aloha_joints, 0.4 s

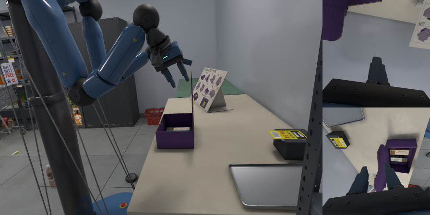R joints 10 8 127 26 -113 -81, 497 -195 1125, 38 35 -86, -92 14 -36, 40. L joints 7 -6 126 18 -51 -17, 578 223 1154, 94 -13 -33, 13 99 0, 0. Torso joints 806. Base. Camera 469 -842 1222, -7 96 -28, 99 4 -9
[0.122, -0.111, 2.193, 0.313, -0.883, -0.293, 0.00, 0.169, 0.140, 2.224, 0.456, -1.968, -1.406, 0.43, 0.806, 0.000, 0.000, 0.000]

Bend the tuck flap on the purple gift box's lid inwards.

[-0.212, -0.155, 2.086, -0.183, -0.500, 0.173, 0.00, 0.168, 0.141, 2.223, 0.455, -1.968, -1.405, 0.43, 0.806, 0.000, 0.000, 0.000]
